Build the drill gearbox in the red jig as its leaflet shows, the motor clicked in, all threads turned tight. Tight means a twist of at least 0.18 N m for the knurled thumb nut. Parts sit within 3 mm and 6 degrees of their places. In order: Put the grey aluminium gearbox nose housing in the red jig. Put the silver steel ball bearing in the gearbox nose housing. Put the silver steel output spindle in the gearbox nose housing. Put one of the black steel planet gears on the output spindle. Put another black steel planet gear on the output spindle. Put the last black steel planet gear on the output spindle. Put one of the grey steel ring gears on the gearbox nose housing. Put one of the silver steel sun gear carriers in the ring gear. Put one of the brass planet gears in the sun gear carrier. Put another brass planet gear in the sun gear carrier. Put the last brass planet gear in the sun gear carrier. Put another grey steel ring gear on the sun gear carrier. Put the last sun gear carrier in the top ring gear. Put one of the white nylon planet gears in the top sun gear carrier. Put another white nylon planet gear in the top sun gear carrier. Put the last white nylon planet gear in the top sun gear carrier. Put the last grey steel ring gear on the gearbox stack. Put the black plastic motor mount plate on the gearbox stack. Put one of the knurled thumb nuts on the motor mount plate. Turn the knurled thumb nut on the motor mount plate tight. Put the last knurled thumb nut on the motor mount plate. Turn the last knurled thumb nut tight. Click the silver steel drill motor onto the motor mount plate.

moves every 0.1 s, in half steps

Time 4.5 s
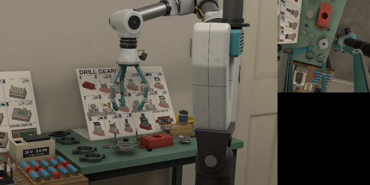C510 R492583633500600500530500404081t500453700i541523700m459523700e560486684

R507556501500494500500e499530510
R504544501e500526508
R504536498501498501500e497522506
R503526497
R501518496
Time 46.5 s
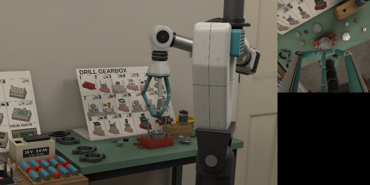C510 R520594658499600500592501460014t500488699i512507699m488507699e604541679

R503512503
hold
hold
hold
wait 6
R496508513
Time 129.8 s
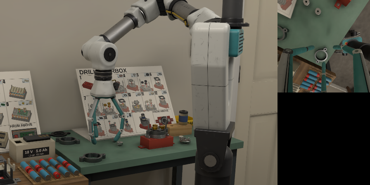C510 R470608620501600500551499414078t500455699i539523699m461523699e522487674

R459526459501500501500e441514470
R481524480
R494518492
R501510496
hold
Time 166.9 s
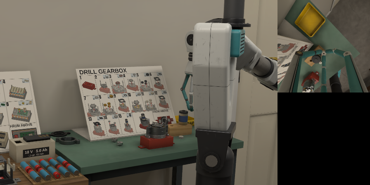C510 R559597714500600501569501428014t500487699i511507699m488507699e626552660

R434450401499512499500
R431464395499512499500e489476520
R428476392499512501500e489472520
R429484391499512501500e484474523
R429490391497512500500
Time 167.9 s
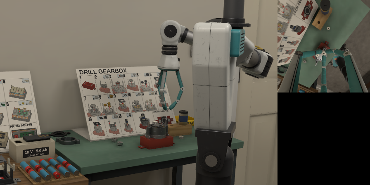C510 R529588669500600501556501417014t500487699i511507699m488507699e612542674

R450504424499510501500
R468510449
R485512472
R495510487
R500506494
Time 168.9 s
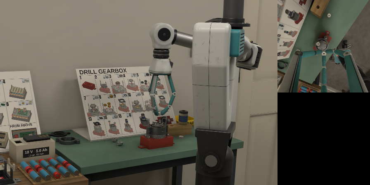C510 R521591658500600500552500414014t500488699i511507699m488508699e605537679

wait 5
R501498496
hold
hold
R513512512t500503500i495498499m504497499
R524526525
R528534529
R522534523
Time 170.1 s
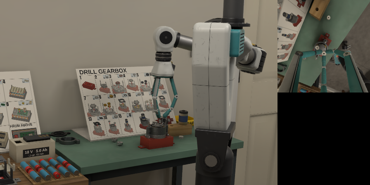C510 R524595662500600500552500414014t500488699i511507699m488507699e610541676

R513526512500500500500
R506520505
R503512500
R500510497
R500508497
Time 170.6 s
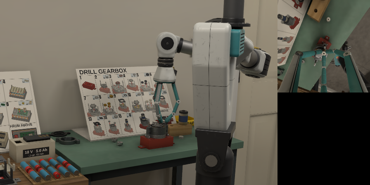C510 R526600664500600500552500415014t500488699i511507699m488507699e613543674

R499506499
hold
R500500497
hold
hold
Rt500501499i498498499m502499499
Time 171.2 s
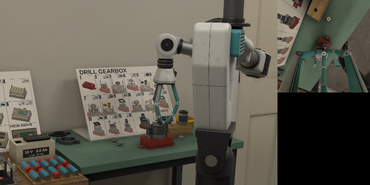C510 R526601664500600500552500414014t500488699i511508699m488507699e613543674

Rt500500501i500500501m500500501
Rt500499500i501501500m499501500
Rt500498500i501501500m498501500
Rt500497499i502501499m498501499
Rt500497500i503501500m497502500
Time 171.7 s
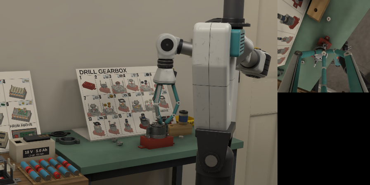C510 R526601664500600500552500414018t500485699i513509699m486508699e613543674

Rt500496500i503502500m496502500
R500498497
hold
R500496497
R501482499500498500500
R503458503500496500500m500500501
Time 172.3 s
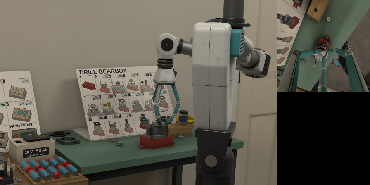C510 R526600664500600500552500415025t500482699i516510700m483510699e613543674

R512446511500488500500i500499500m501500501
R522448523501474501500i501499500m501499500
R531464534503464500500
R536480541503458500500
R539494544503456500500
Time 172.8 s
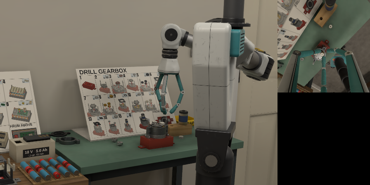C510 R530591669499600500567501426024t500482699i516509700m484509699e615546671

R539502544503454500500e538516467
R539506544504454501500e540512466
R537508542506454500500
R537510542506454500500
R539512544504454498500
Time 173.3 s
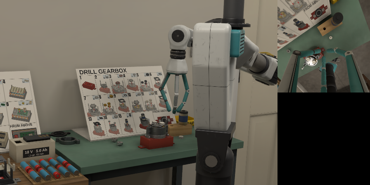C510 R538593680498600502588503453024t500482699i516509700m484509699e623549665

R537520542503454500500
R537532545503456500500
R534552540503458500500
R528574534506464500500
R521582522503474500500
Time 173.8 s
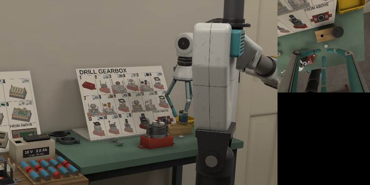C510 R546602689497600503598503483024t500482699i516509700m484509699e629551658

R513574512503486500500
R504554504
R500534500e502516489
R499516499e501518490
R500506497
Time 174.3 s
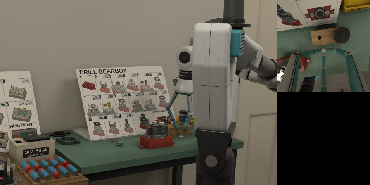C510 R547614691497600504599503489024t500482699i516509700m484509699e631554654

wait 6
R499498499
hold
hold
R497514497500498500500
R497532497
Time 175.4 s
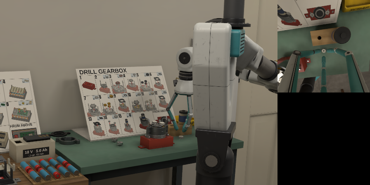C510 R547615691497600504599503489024t500482699i516509700m484509699e631555654

R497538497
R499534499
R500524497
R500514497
R500506497
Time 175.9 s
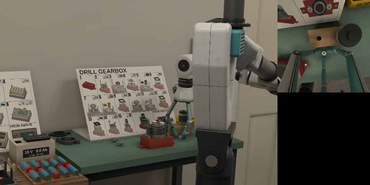C510 R547622691497600504599503490024t500482699i516509700m484509699e631556653

hold
hold
Rt500502500i497499500m502499500
Rt500504500i495497500m504498500
hold
Rt500503501m503498501
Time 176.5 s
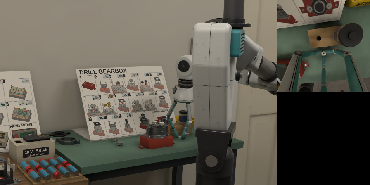C510 R547622691497600504599503490016t500485699i512507700m487507699e631556653

Rt500503499i495497498m504497499
Rt500503499i495497498m504497498
Rt500504498i494496498m506497498
Ri495497499
Rt500504499m505498499
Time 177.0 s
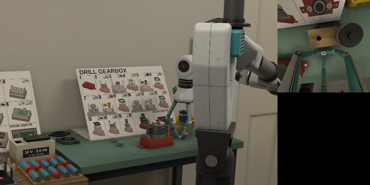C510 R547622691497600504599503490013t500487699i511506699m488507699e631556653

hold
Ri494497498
hold
R499496499
R499488499
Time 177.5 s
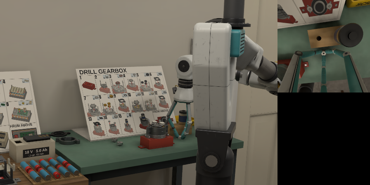C510 R547622691497600504599503490013t500487699i511506700m488507699e631556653

R499476499
R498454496
R495432490501504499500
R485408481501514499500
R473394470500524500500
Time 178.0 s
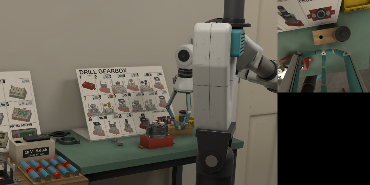C510 R546609689498600505599503485013t500487699i511506700m488507699e630554655

R464400459500534500500
R458416451499538499500
R454438447499542499500
R451452447499544499500
R451462447500544500500
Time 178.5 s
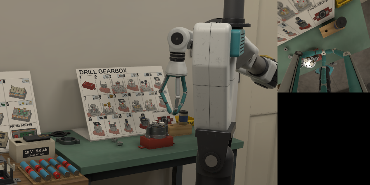C510 R537594679499600505590503457013t500487699i511506700m488507699e621551665

R453468445499544501500
R453472445499544501500
R454474444499544501500
R453476445500544500500
R453478445500544500500
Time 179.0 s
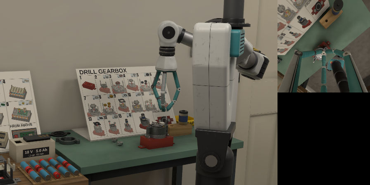C510 R526589668501600505572503430013t500487699i511506700m488507699e610545675

R454484447500542500500
R458492451500540500500
R470504462499530501500
R482516475499520501500e490480507
R491518486
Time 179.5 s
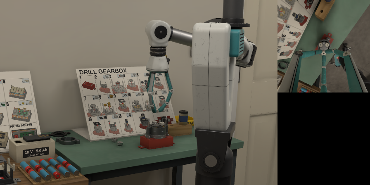C510 R519589660502600505554503416013t500487699i511506700m488507699e601535682

R498514493t500503500i494496498m505496498
R500508497
hold
hold
Rt500503499i496497498m505499498
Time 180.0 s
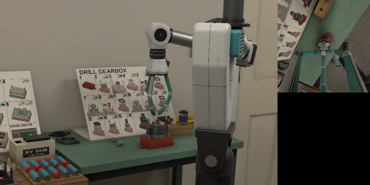C510 R519591660502600505553503415013t500486700i510506699m488506699e601534682

Ri497498499m504499499
Rt500502499
Rt500503499i495498498m504498499
Rt500504499i494497498
Rm505497498
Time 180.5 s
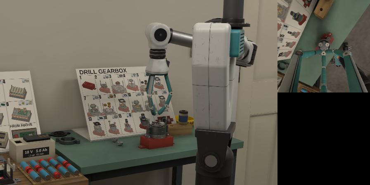C510 R519591660502600505553503415013t500487699i511506699m488507699e601534682

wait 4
R501496496
hold
hold
hold
R501516496
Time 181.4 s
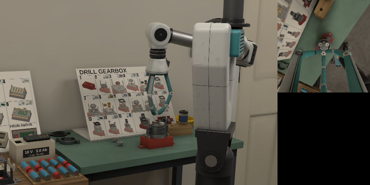C510 R519591660501600505553503415013t500487700i511506699m488507699e601534682

R501532493
R502538491
R503532494
R501522496500502500500
R501516496
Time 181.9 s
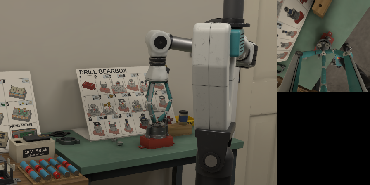C510 R519598659502600505553503415013t500487700i511506699m488506699e602535681

R500510497
R500508497
R501508499
R501506499
R501504499
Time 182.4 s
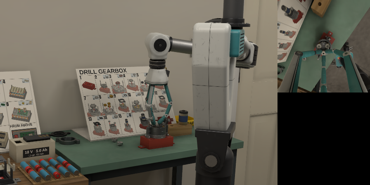C510 R519600659502600505552503415013t500487700i511506699m488506699e602536681

hold
hold
hold
R501496496t500503499i496497498m504498499
R501494496t500501500i499499500m501499500
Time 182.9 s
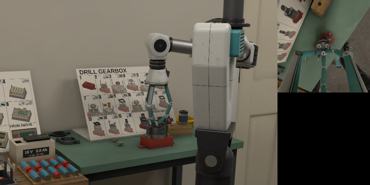C510 R519600659502600505552503415014t500487700i511506699m488507699e603536681

Rt500499500i501500500m499500500
R501494499i501501500m499501500
R501494499t500498500i502501500m498501500
R499490499t500497500i502501500m498501500
R491470498500502500500t500494500i506503500m495503500
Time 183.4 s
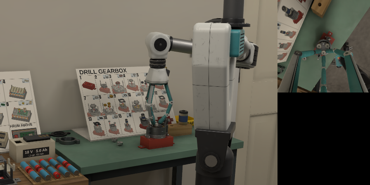C510 R519599659502600504552503415020t500483700i513507700m485508700e603536681

R477452498500506500500t500490500i510506500m491506500
R442450498499514501500t500486500i513508500m487508500
R405460499499524501500t500484500i515509500m485509500
R378482502499532501500t500483500i515509500m485509500
R366498504500534503500t500487500i512507500m488507500e367368526
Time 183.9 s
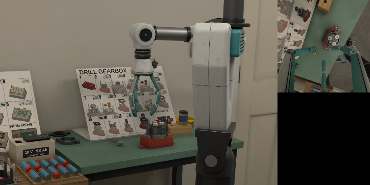C510 R503592660502600503539502408067t500460700i534520700m465520700e587519688

R364510502500536503500m493504500e363388512
R363518501499536504500
R363520501497536503500e361424488
R363522501496534504500e360424474
R364522502499534504500e361434464
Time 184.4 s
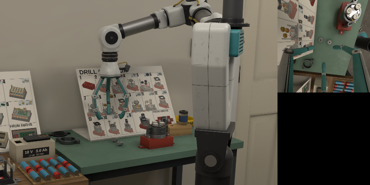C510 R473596661502600501514501401077t500455700i539522700m461523700e554496687

R366522504499536504500e364444456
R366524504499536504500
R367528505499536504500
R377540503499532504500
R392550501499528504500
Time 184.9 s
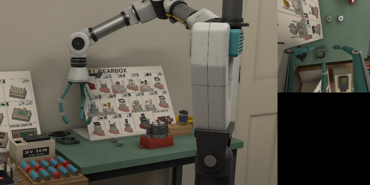C510 R444603662501600500488500401077t500455700i539522700m461523700e525490677

R426554500500520503500
R459552500
R484538499
R497524497e490512496
Re496506499
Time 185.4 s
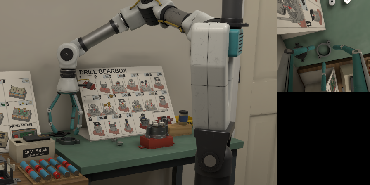C510 R436613662501600500481500402077t500455700i539522700m461523700e514496672

R503502497
hold
hold
hold
hold
R503516497e490502493
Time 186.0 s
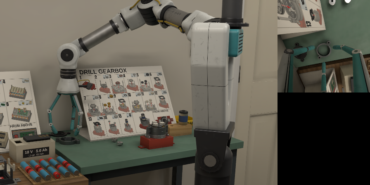C510 R436613662500600500481500402077t500455700i539522700m461523700e514496672

R503532497e480502487
R503540497e475500483
R501534499e475500483
R501524499e484500488
R501514499e490504493
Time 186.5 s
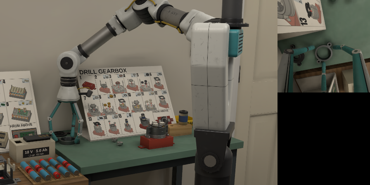C510 R437621662500600500481500402077t500455700i539522700m461523700e509495669

Re496506499
hold
hold
hold
Rt500503500i497498500m502499500
Rt500509500i495497500m507496500
